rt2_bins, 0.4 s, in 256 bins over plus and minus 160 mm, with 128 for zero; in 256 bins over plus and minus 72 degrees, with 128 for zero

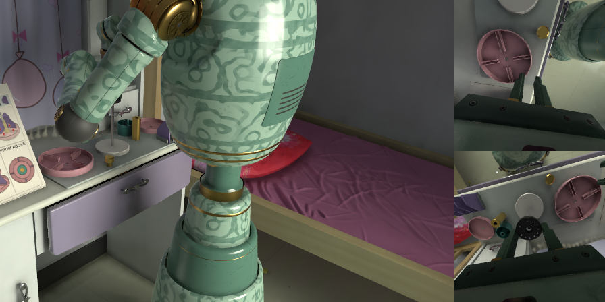R 452 -14 189, 0 0 -100, 2 100 0, 49. L 389 163 127, 0 -1 -100, -100 5 0, 20. Base. Camera -647 1036 752, 48 -77 -43, -82 -57 11

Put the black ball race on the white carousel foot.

0 127 128 110 128 126 128 147 128 128 128 128 128 128 208 128 128 128
